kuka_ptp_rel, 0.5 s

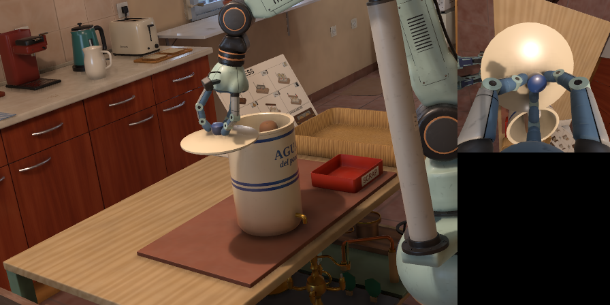R joints -33 -1 106 -2 53 49, 381 254 345, 20 18 -96, 95 -29 14, 26, tips 0 -19 145, 24 13 146, -14 8 143. Torso joints 270. Base. Camera -758 1313 814, 69 -65 -32, -71 -69 -13

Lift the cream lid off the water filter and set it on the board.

PTP_REL {A1 0.13, A2 8.48, A3 10.13, A4 0.34, A5 -18.37, A6 -1.75}
GRIP(11.0)
SET_index({index_x 0.5, index_y -1.6, index_z 0.0})
